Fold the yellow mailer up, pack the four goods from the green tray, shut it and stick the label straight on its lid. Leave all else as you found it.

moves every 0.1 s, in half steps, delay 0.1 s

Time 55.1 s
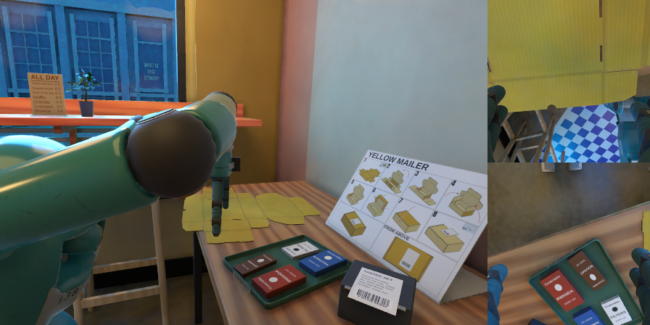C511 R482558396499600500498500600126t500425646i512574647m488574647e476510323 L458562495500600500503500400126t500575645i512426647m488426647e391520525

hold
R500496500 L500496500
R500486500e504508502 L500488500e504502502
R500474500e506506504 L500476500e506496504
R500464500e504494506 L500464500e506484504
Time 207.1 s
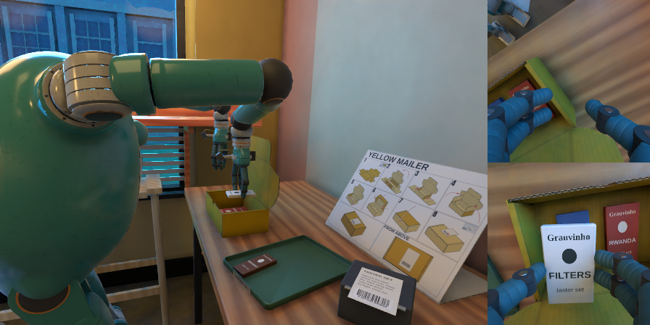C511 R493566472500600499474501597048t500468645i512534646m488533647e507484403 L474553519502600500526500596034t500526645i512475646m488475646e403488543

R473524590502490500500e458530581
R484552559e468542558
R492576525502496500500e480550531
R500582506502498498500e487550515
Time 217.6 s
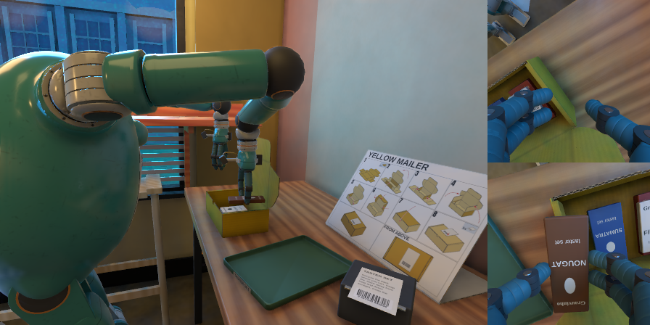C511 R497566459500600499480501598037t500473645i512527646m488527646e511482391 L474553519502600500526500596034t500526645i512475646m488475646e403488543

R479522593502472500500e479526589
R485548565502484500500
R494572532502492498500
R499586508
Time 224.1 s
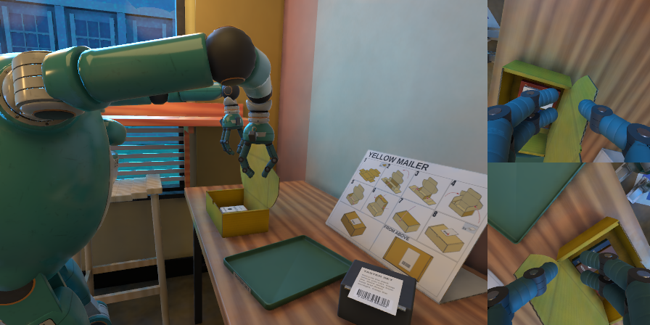C511 R508544448502600503401502515023t500480645i512520646m488520646e488475375 L489538525513599494584492554023t500520645i512481647m488480647e407485536

R530486498507464492500 L521488516497532490500
R530486500509464493500 L519488515499530490500
R528486500509466493500 L511492509500520494500
R528486500509466493500
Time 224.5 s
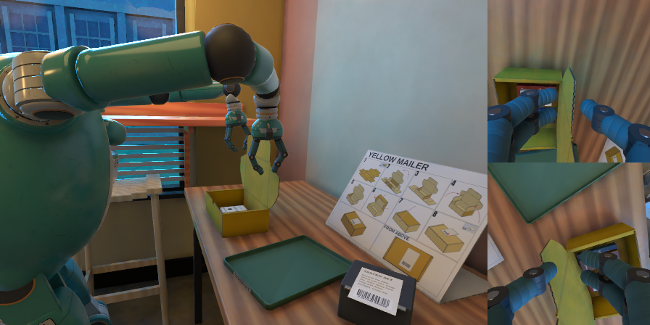C511 R514541448506599509400506492024t500479646i512520647m488520647e488476373 L493535527519598490592486537024t500521645i512480647m488480647e407485536

R528486502509464493500
R526486502507468492500
R516492499504480494500
hold
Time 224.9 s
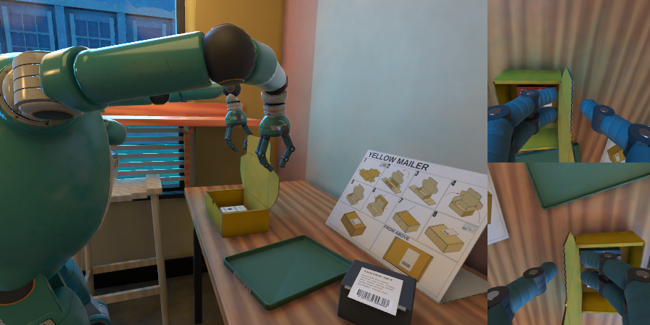C511 R520538448508598516406513469024t500479646i512520647m488520647e488477370 L493535528519598490592486536024t500521645i512480647m488480647e407485536

hold
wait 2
L502500500
L502498500
hold
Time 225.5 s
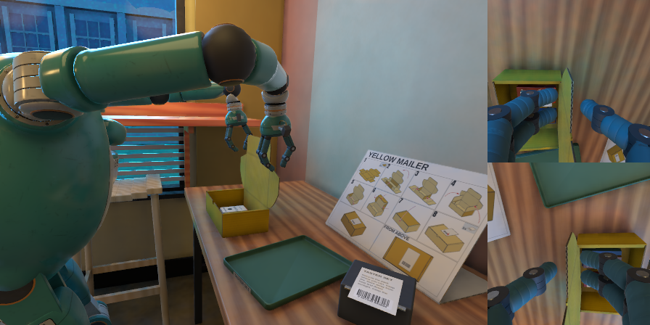C511 R520538448508598517406513468024t500479646i512520647m488520647e488477369 L493535528519598490592486536024t500521645i512480647m488480647e408485536

hold
hold
R502524506500500502500e501506508 L504526498e498506500
R503550512e505516514 L506550494500500498500
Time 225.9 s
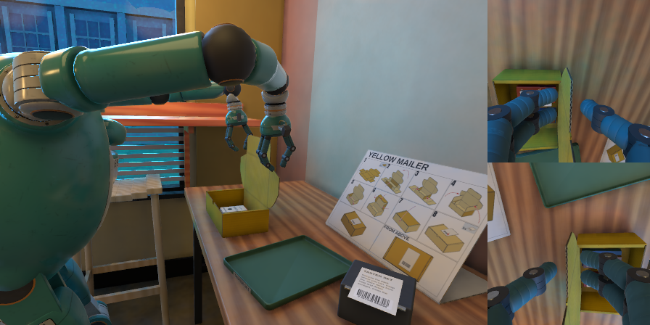C511 R520540449508598517406513468024t500479646i512520647m488520647e488477370 L493537527519598490592486536024t500521645i512480647m488480647e408486536

R503562512 L508564495
R503552512 L508556497500498500500
R502530506 L504530498
R500512500 L500512498
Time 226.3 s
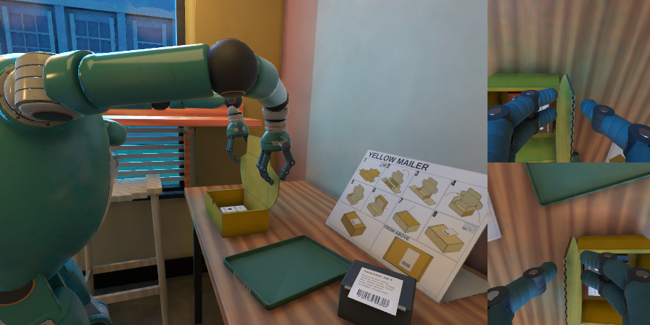C511 R520551451507598517406512468024t500479646i512520647m488520647e489482373 L495548527519598491592486537024t500521645i512480647m488480647e409491535

hold
hold
Rt500504500i500495500m500495500 L500500500t500496500i500504500m500505500
Rt500505500i500494500 Lt500495500i500505500
R498500500t500505500i500494500m500494500 Lt500495500i500505500m500506500
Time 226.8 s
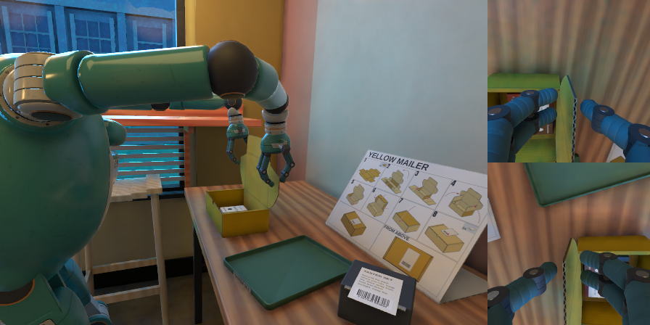C511 R520551451507598517406512468020t500481646i512518647m488518647e489482373 L495548526519598491592486537020t500519645i512482647m488482647e409491535

Rt500505500i500494500m500494500 Lt500495500i500505500m500506500
Rt500505500i500494500m500494500 Lt500495500i500505500m500506500
Rt500505500i500494500m500494500 Lt500495500i500506500m500506500
Rt500505500i500494500m500494500 Lt500495500i500506500m500506500
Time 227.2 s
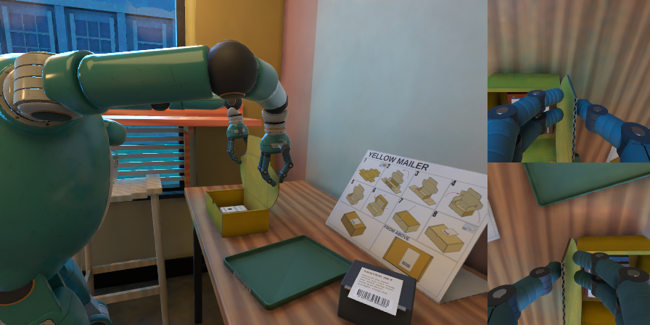C511 R520551451507598517406512468008t500486646i512512647m488512647e489482373 L495548526519598491592486537009t500514645i512487647m488488647e409491535

Rt500505500i500494500m500494500 Lt500495500i500506500m500506500
Rt500503500i500498499 Lt500495500i500505500
Rt500508497i500493497m500494497 Lt500493497i500505497m500506497
R500500500500502500500t500515492i500488494m500489494 L498500500500498500500t500486492i500511494m500512493
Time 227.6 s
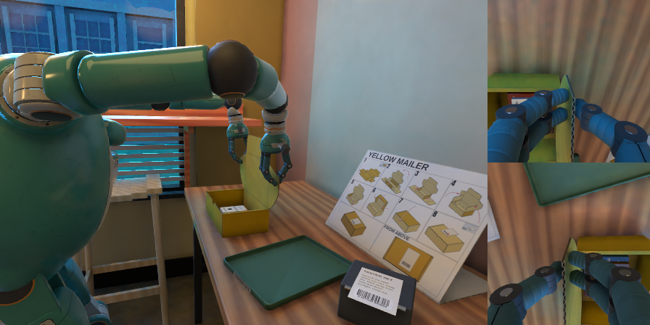C511 R520551451507598517406512468000t500490646i512507647m488507648e489482373 L495548526519598491592486537000t500510646i512493648m488493648e409491535

R494500500500516504500t500521487i500483491m500484491 L494500496498484502500t500480487i500515491m500517490
R488498499500530506500i500484492 L488500493498470506500t500481489m500516492
R484498499499536508500t500520489i500483492m500483492 L487500491495464508500t500480489i500515493m500517492
R484500499499538508500 L487498491496462506500
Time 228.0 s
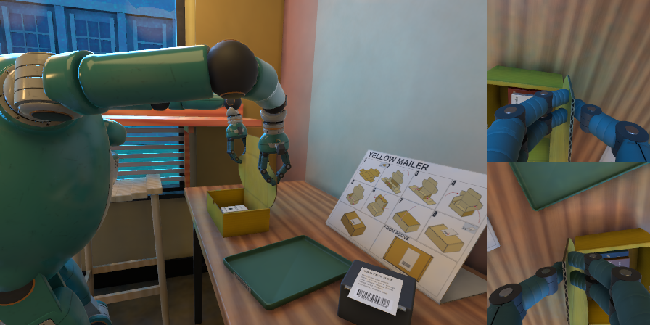C511 R518551451506599515402509482000t500492645i512506646m488507647e489482373 L493548526517598492586489550000t500508645i512494646m488494646e408491536

R484500501499538508500i500484493 L489500489496462506500i500514494
R484500503499538508500 L489500487495462508500e498492500
R484500505501538510500 L489500487493462508500e498490498
R484498505501538510500 L491498485494464506500
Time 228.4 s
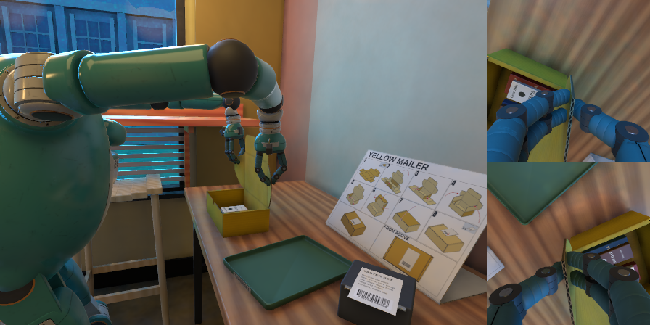C511 R515551450505599513401503511000t500491645i512504647m488507647e489481373 L490548524514599492569496573000t500508645i512495646m488493647e407491537

R483498507501538508500 L491498483494462504500
R481502507503536508500e500494502 L493502483492462503500
R483500509503536508500 L495500484492462503500
R485498509503538508500 L495498484492462503500
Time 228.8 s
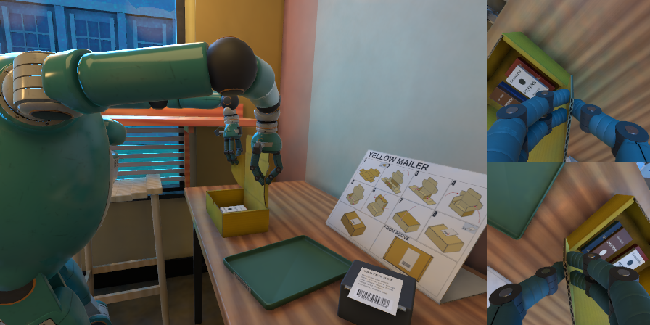C511 R512551451502599513407497537000t500491645i512505647m488507647e489480373 L488548521514599491546502589000t500508645i512495646m488493647e406490537

R483498511505538508500 L495498482492462503500
R485500511506538506500 L495500482492464503500
R485500513506538506500 L497500482492464501500
R485500513506536506500 L497500482490462499500
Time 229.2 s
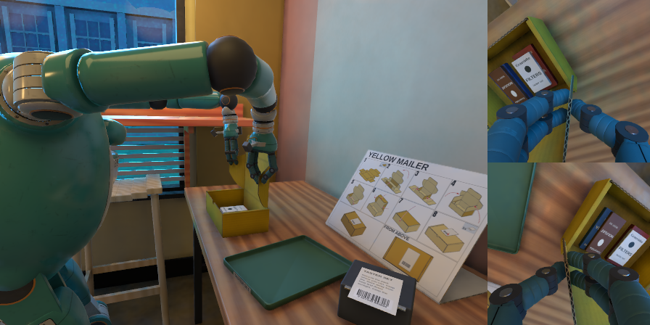C511 R509551453501599516422491562000t500491645i512505647m488507647e489480373 L487548518513598488520509598000t500508645i512495646m488494647e406490538

R487500513508536505500 L497500482490462499500
R487500513510538505500e498492496 L497500482492462499500e491496509
R485502511510538501500 L497502482492464495500e485494513
R483504509510536497500 L493504481493464489500
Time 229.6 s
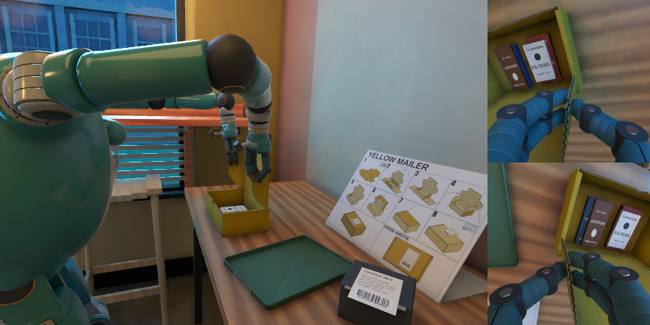C511 R506551455503598520442485580000t500491645i512505647m488506647e488480373 L487548514517598486492515599000t500508645i512494646m488494647e404490540

R477508506513532489500 L487508481497466484500
R474514504515530483500 L481512481500470478500
R470518500516524477500 L477518480502476472500
R468522498516518473500 L473522482504482468500
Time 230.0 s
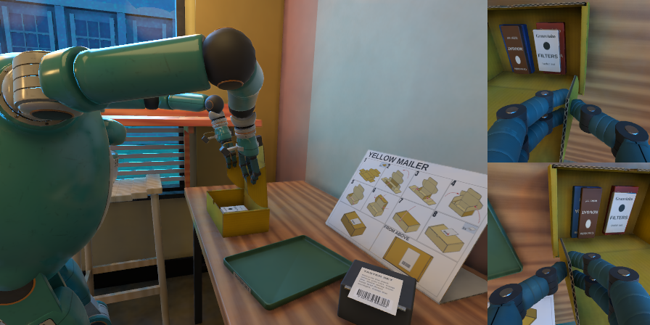C511 R501553457521594528462481591000t500492645i512505647m488506647e488478369 L483550510536593492470520593000t500508644i512494646m488494647e395491547

R468526496516512467500 L471526484509490465500
R471530492515506465500 L471530488511494465500
R473532490515502465500m500482491 L473534490511498465500
R477534490513500463500 L475534490513502463500
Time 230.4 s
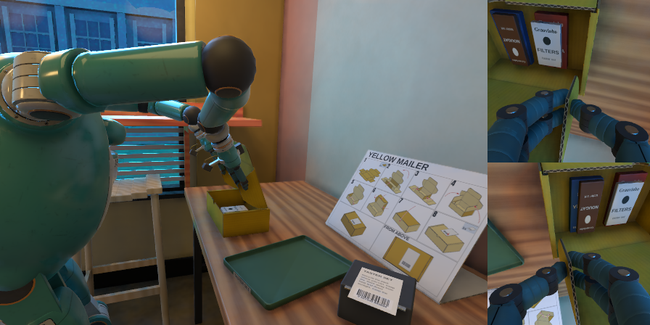C511 R495558455542584535462481591000t500492645i512505647m488506647e488481367 L478555507556583500470521593000t500508644i512494646m488494647e387494551

R479534490511496463500 L476536494517506465500t500482490i500515492m500517491
R483532491507492464500 L480532497516508469500
R490520493504494478500 L488520499511506481500
L496508500505502492500
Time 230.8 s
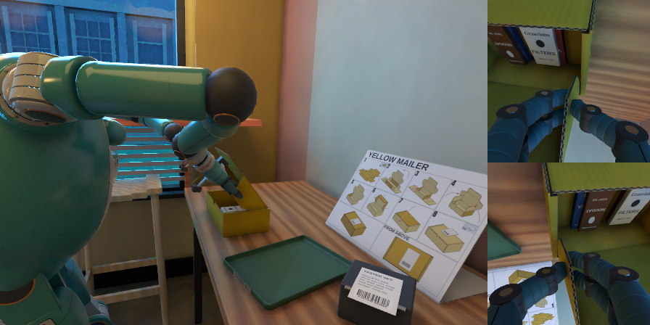C511 R491564453559569542455485588000t500492645i512505647m488506647e489493369 L474562506574567505478517596000t500508644i512494646m488494647e379505554

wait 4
R502500502
hold
hold
hold
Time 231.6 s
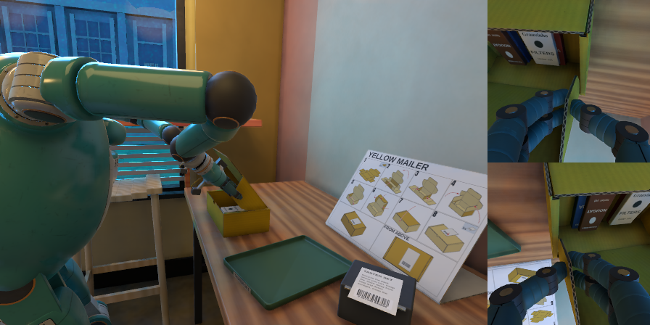C511 R491564453560568543454485588000t500492645i512505647m488506647e489494369 L473562506575566506479516596000t500508644i512494646m488494647e378507554

Lt500491496i500508497m500509496
Lt500499500i500501500m500501500
Lt500501500i500499500m500499500
Lt500502500i500497500m500497500
Lt500503499i500496499m500496499
Lt500508500i500491500m500490500
Lt500512500i500490500m500490500
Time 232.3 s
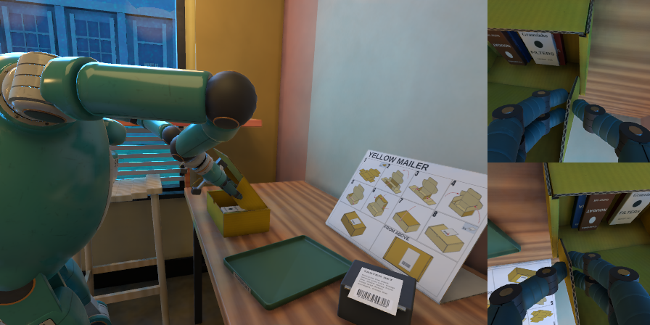C511 R491564453560568543454485588000t500492645i512505647m488506647e489494369 L473562506575566506479516596008t500514644i512489646m488488647e378507554

Lt500510501
Rt500519491i500484492m500482490 Lt500503501
hold
L486486499t500498500
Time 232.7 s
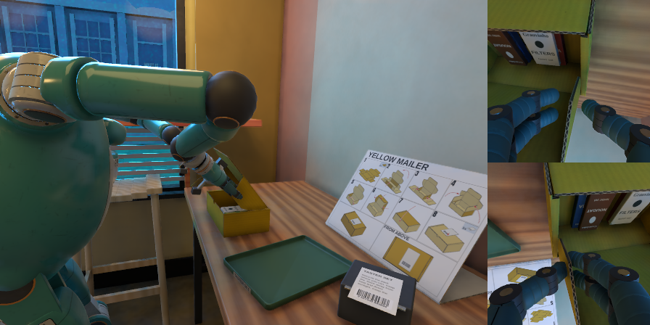C511 R491564453560568543454485588000t500492645i512505647m488506647e489494369 L474562506575566506479516596024t500522645i512482647m488481647e378507554

L458462497
L442448500494492500500
L445454508486482499500
L455464513480474499500
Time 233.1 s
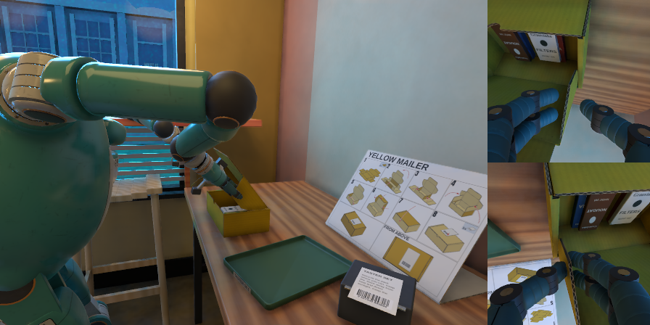C511 R491564453560568543454485588000t500492645i512505647m488506647e489494369 L465554506575566507475519595023t500521645i512481647m488481647e373503557

L465470513476470500500e475484508
L473470506476468500500
L482468499476468498500
L489466487476470498500
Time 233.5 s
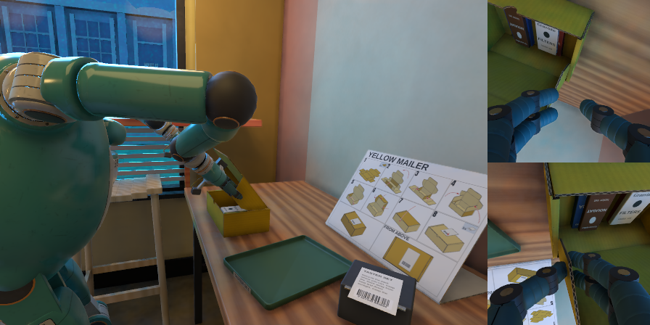C511 R491564453560568543454485588000t500492645i512505647m488506647e489494369 L457546508573567512453537580023t500521645i512481647m488481647e367500559

L496462476476470500500
L505458464478468500500
L509456455478468498500
L512456451478470498500
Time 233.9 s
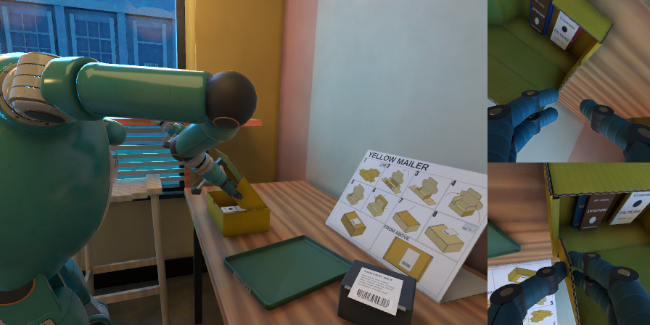C511 R491564453560568543454485588000t500492645i512505647m488506647e489494369 L457539502570569516439548563023t500521645i512481647m488481647e374500557

L514456451476470498500e575494467
L518462449476468498500e575494461
L522468447476468500500
L526476444476470500500
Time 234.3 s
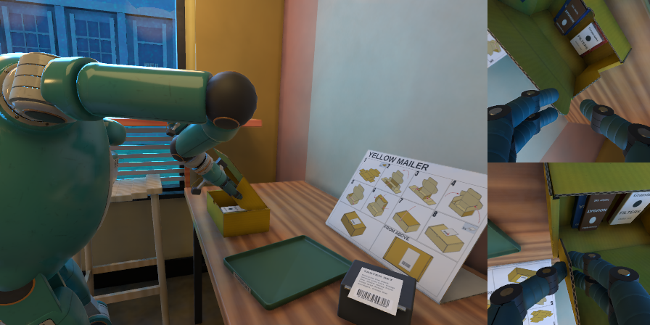C511 R491564453560568543454485588000t500492645i512505647m488506647e489494369 L460529490566572519426559534023t500521645i512481647m488481647e394500547

L528486442478470498500e572502443
L532492440478470498500e568482443
L535494438476470498500e562464444
L535496438476468498500e554456444
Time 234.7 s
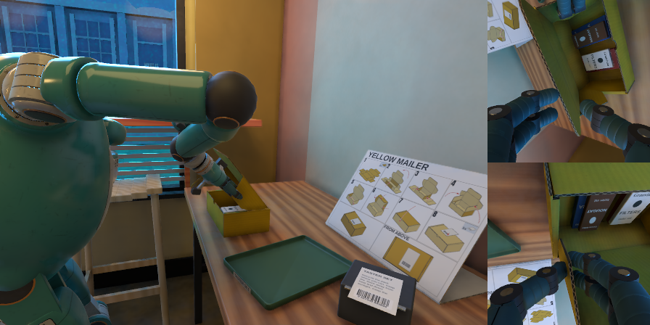C511 R491564453560568543454485588000t500492645i512505647m488506647e489494369 L466527479562575520422562510023t500521645i512481647m488481647e405499538

L535498438476468498500e548462441
L537496439476470498500e542468441
L534500440476472498500e538474443
L525498456482478499500e527484456
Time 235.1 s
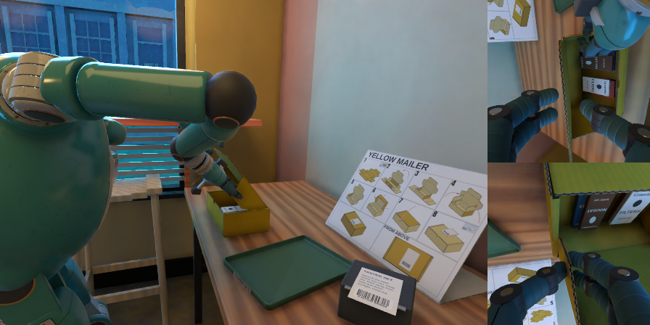C511 R491564453560568543454485588000t500492645i512505647m488506647e489494369 L474527465558579521424561480023t500521645i512481647m488481647e416491525

Ri500484491m500481489 L512498479
hold
L500500502
hold
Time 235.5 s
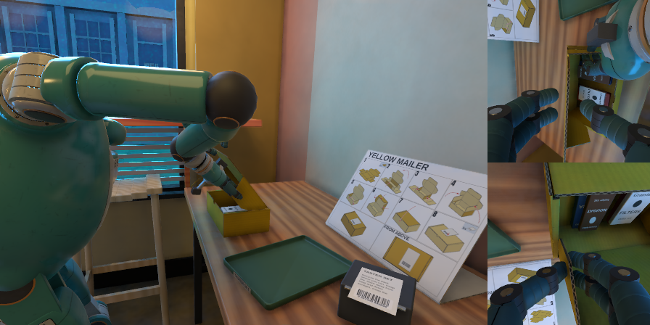C511 R491564453560568543454485588000t500492645i512505647m488506647e489494369 L476527461557580520425560471023t500521645i512481647m488481647e420489520

hold
L510514505
L520526507
L525530508
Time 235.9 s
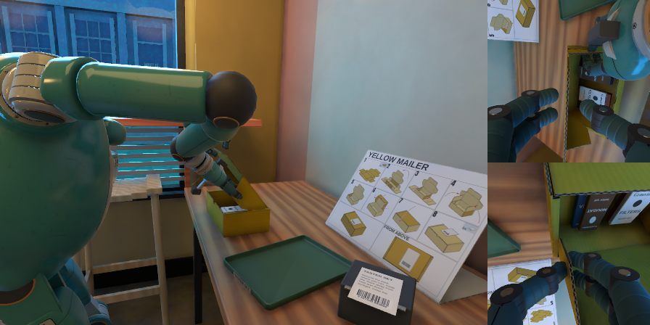C511 R491564453560568543454485588000t500492645i512505647m488507647e489494369 L477529462557580520425560472023t500521645i512481647m488481647e420489520

L523526508498500500500
L514518505
hold
hold
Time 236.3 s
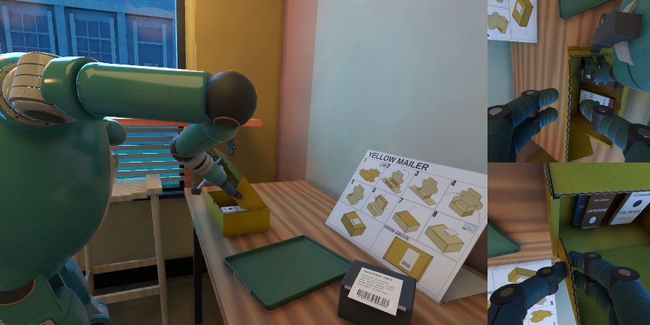C511 R491564453560568543454485588000t500492645i512505647m488507647e489494369 L481533463557580519425560471023t500521645i512481647m488481647e419493520

hold
Lt500495500i500505500m500506500
hold
Lt500495500i500505500m500506500
Lt500495500i500505500m500506500
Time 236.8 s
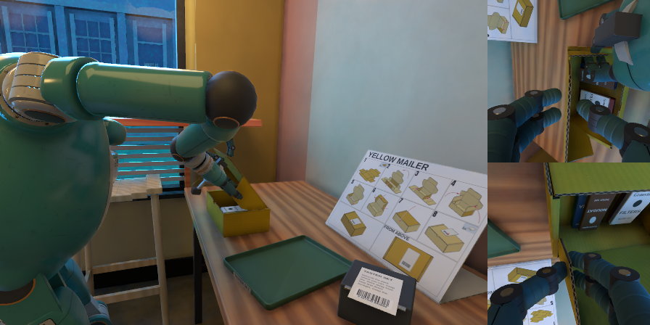C511 R491564453560568543454485588000t500492645i512505647m488507647e489494369 L481533463557580519425560471014t500516645i512485647m488486647e419493520

Lt500495500i500505500m500506500
Lt500495500i500505500m500506500
Lt500495500i500505500m500506500
Lt500495500i500505500m500502499
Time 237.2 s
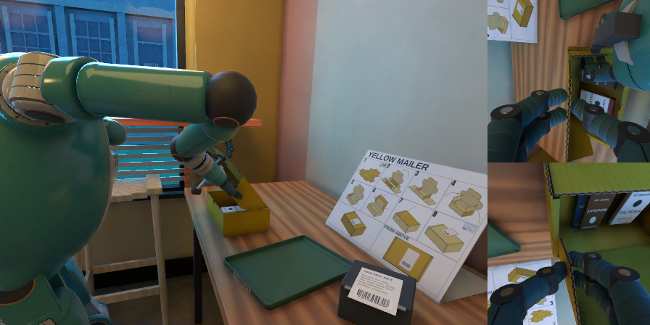C511 R491564453560568543454485588000t500492645i512505647m488507647e489494369 L481533463557580519425560471002t500510645i512491647m488492648e419493520

Lt500499500i500501500m500502499
Lt500494497i500504498m500507497
Lt500489494i500509495m500512495
Lt500485492i500512494m500514494
hold
Rt500509496i500492496m500490495 Lm500514494
Rt500500499i500499500m500499500 Lt500485493
Rt500498500i500501500m500501500
Rt500497500i500502500m500502500
Rt500497500i500504499m500503499
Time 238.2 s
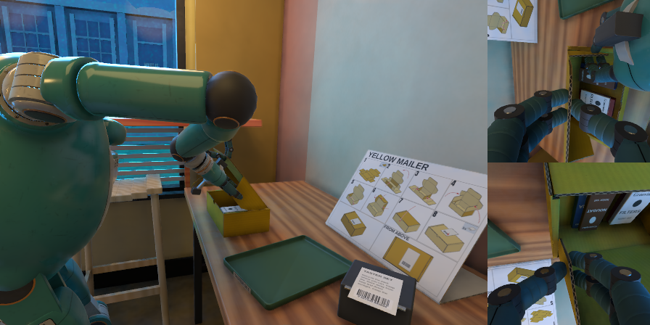C511 R491564453560568543454485588002t500489645i512507647m488509647e489494369 L481533463557580519425560471000t500508645i512493646m488494647e419493520

Rt500492500i500510499m500509499
Rt500485500i500517499m500516499
Rt500478500i500523500m500522500
Rt500475500i500526500m500525500
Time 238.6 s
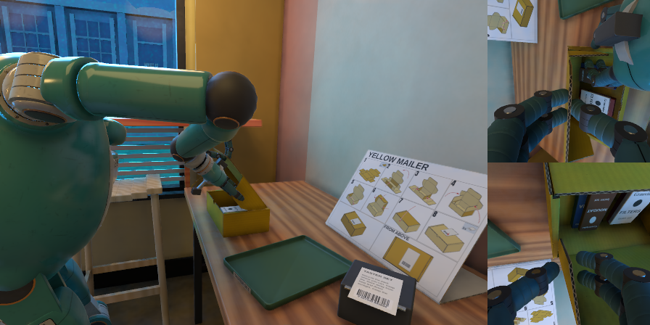C511 R491564453560568543454485588031t500475645i512523646m488523646e489494369 L481533463557580519425560471000t500508645i512493646m488493647e419493520

Rt500473500i500527500m500527500
Rt500473500i500527500m500527500
Rt500483500
hold
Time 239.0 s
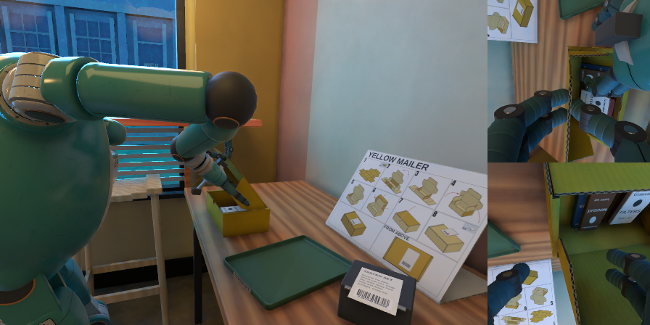C511 R491564453560568543454485588094t500443646i512554647m488554647e489494369 L481533463557580519425560471000t500508645i512493646m488493647e419493520

hold
hold
hold
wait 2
R489488491
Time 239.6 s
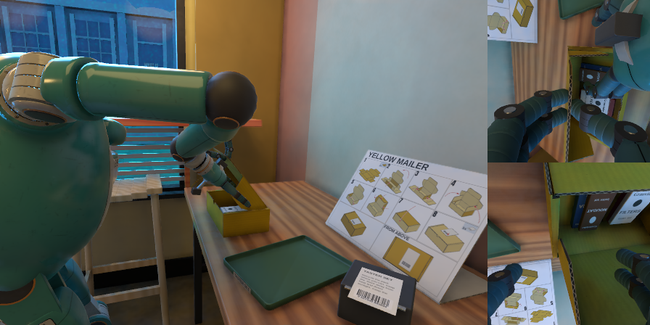C511 R491564453560568543454485588099t500441646i512557647m488557647e489494369 L481533463557580519425560471000t500508645i512493646m488493647e419493520

R468466476
R469460458497498508500
R490478445494496522500e485444431
R510496443492494533500
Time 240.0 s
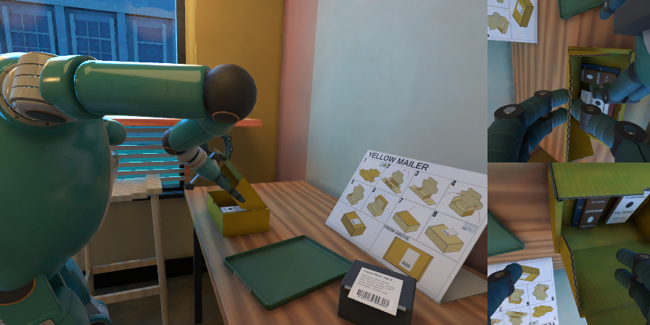C511 R486559447556571543454484587099t500441646i512557647m488557647e487487360 L481533463557580519425560471000t500508645i512493646m488493647e419493520

R520504443491494537500
R530508452495492536500
R541508463504488532500
R552508476514484527500
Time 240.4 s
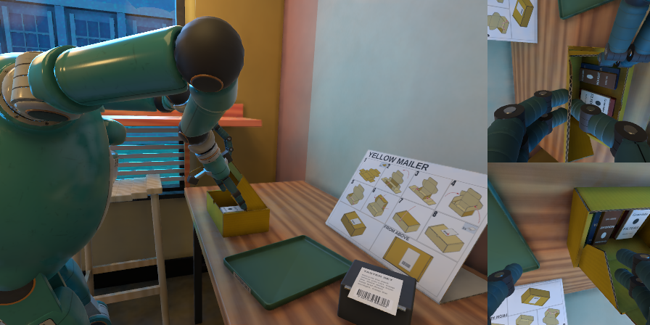C511 R489560437537583541454478586099t500441646i512557647m488557647e482479347 L481533463557580519425560471000t500508645i512493646m488493647e419493520

R559510490522484524500
R558510502525484518500
R550506506521486512500
R542504507519488509500
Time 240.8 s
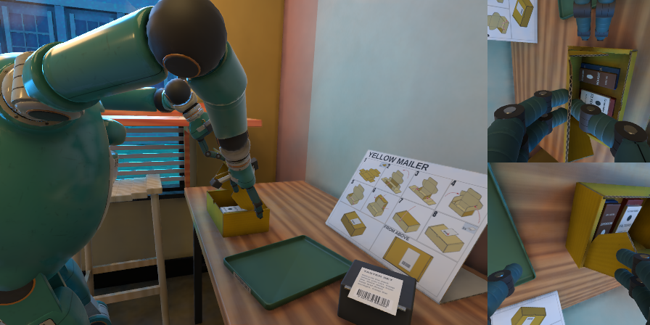C511 R502562434515580557450456575099t500441646i512557647m488557647e478477339 L481533463557580519425560471000t500508645i512493646m488493647e419493520

R539504509517490509500e504536496
R543506515519488511500e506562494
R545508521521486514500
R548502534525484514500
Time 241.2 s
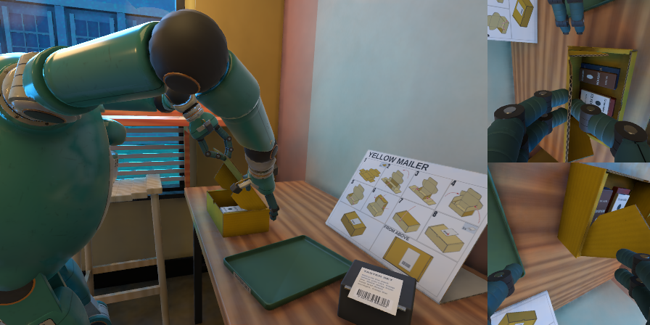C511 R510563437506574567449444566099t500441646i512557647m488557647e479484338 L481533463557580519425560471000t500508645i512493646m488493647e420493520

R549502544527482514500
R546504558529482514500e516600553
R539508569527484514500e515604571
R512516579519490511500e509586573
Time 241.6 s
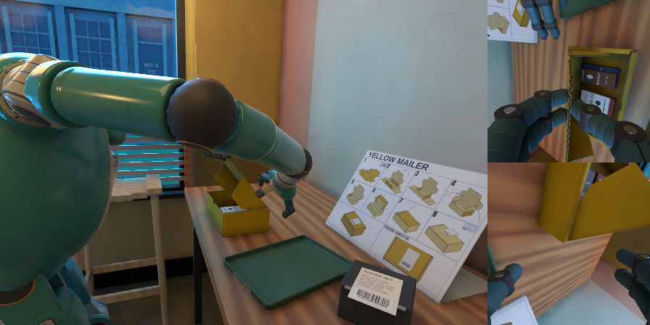C511 R521563448487557581449426544099t500441646i512557647m488557647e483508350 L481533463557580520425560471000t500508645i512493646m488493647e420493520

R483524589
R465524590
R460526585
R461524571
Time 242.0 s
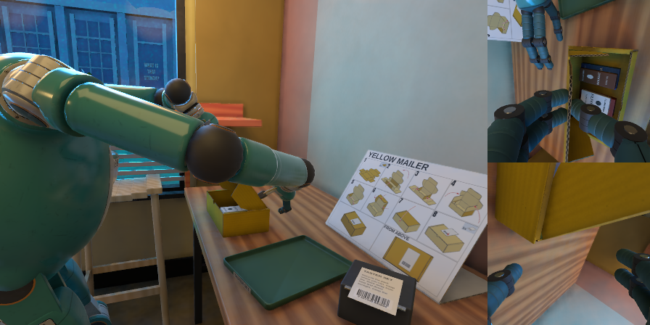C511 R518567464482551584451421538099t500441646i512557647m488557647e484516360 L481533463557580519425560471000t500508645i512493646m488493647e420493520

R464518558e504508532
R475510534e503502520
R491504513e501500508
hold
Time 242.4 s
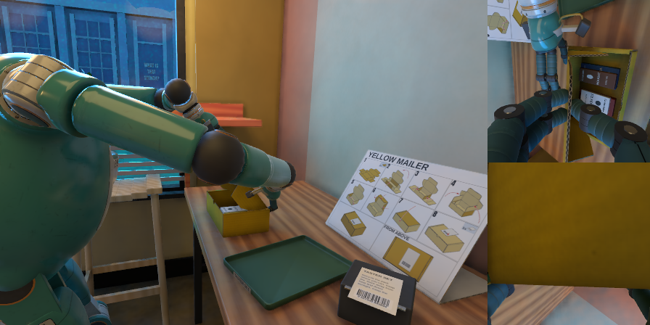C511 R511571477483552584451422538099t500441646i512557647m488557647e484519367 L481533463557580519425560471000t500508645i512493646m488493647e420493520

hold
R494498502494504504500 L492508497505500486500
R488498501490506505500 L486516495512500471500t500479487i500515493m500519490
R492498499492504503500 L482524495515500463500t500476485i500517491m500521488
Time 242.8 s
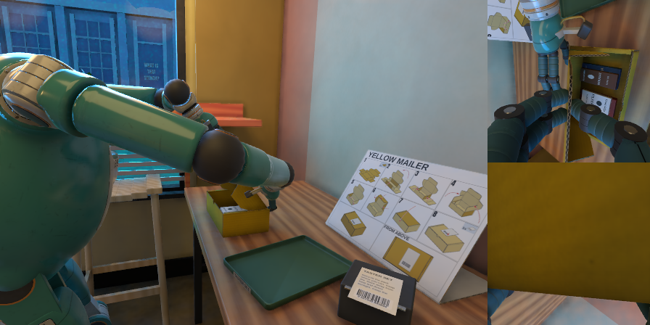C511 R510571477483553583452422540099t500441646i512557647m488557647e485518367 L481533463560578521428563472000t500508645i512493646m488493647e419493520

L484528495513500463500i500518491m500522488
L486538495510500471500
L490548495508500477500t500478487e503530488
L496554498505500482500e503530488
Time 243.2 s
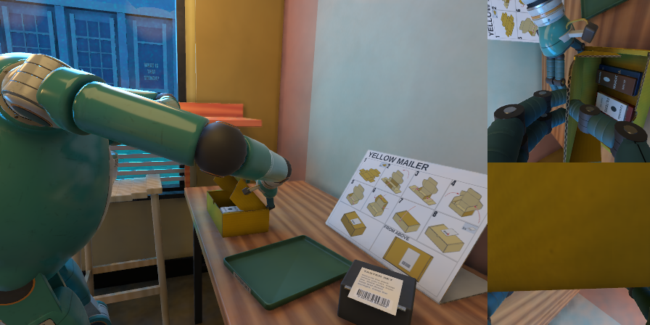C511 R509571477484556581453423543099t500441646i512557647m488557647e485515367 L477538461577558527446582479000t500507644i512493646m488493647e420498519

L502554502505500486500i500519490m500522489
L510542505
R488504501 L516524505
Rt500504501
